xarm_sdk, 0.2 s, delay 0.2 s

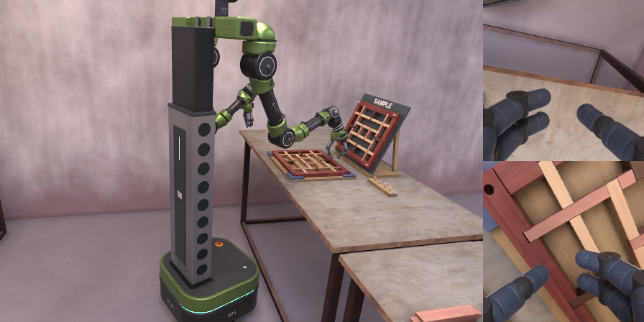R 630 -265 75, -3 5 -100, -67 74 6, 23, tips 0 -21 145, 12 19 146, -12 19 147. L 440 286 145, 14 3 -99, 28 96 7, 23, tips 0 21 145, 12 -20 147, -12 -19 146. Base. Camera -869 -1398 677, 57 75 -34, 81 -59 5
right.set_servo_cartesian([630.3, -264.6, 75.0, 176.7, 0.7, -137.7])
right.set_gripper_position(155)
right.move_thumb(0.0, -20.9, 145.5)
right.move_index(11.5, 19.0, 146.2)
right.move_middle(-11.5, 19.2, 146.9)
left.set_servo_cartesian([439.7, 285.8, 144.8, 176.2, 7.5, 163.2])
left.set_gripper_position(156)
left.move_thumb(0.0, 20.7, 145.3)
left.move_index(11.5, -19.7, 146.8)
left.move_middle(-11.5, -19.4, 146.4)
base.move(0.0, 0.0, 0.0)

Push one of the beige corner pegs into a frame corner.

right.set_servo_cartesian([641.0, -403.3, 74.4, 176.9, 0.8, -149.1])
right.set_gripper_position(153)
right.move_index(11.5, 19.1, 146.1)
right.move_middle(-11.5, 18.4, 146.0)
left.set_servo_cartesian([439.8, 285.6, 144.8, 176.2, 7.4, 163.2])
left.move_thumb(0.0, 21.1, 145.7)
left.move_index(11.5, -18.9, 146.8)
left.move_middle(-11.5, -19.1, 146.4)
base.move(-0.1, -0.1, 0.0)
